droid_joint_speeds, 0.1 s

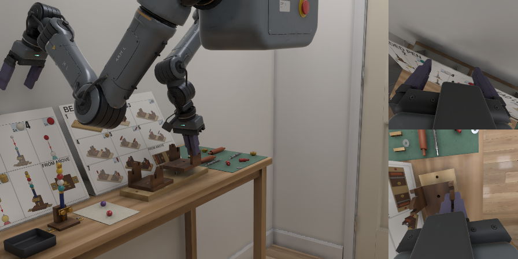R joints 83 15 -126 107 -73 -18 -91, 338 -160 92, 2 -29 -96, -100 -9 0, 10. L joints 29 13 -11 104 6 -104 16, 614 291 344, 48 21 -85, 26 -96 -9, 94. Torso joints 627. Base. Camera -584 1007 464, 61 -77 -20, -79 -61 -2

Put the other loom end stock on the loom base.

[-0.10, -0.04, -0.05, -0.14, 0.08, -0.05, -0.08, 1.00, 0.00, 0.00, 0.00, 0.00, 0.00, 0.00, 0.00, 0.00, 0.000, 0.000, 0.000, 0.00]
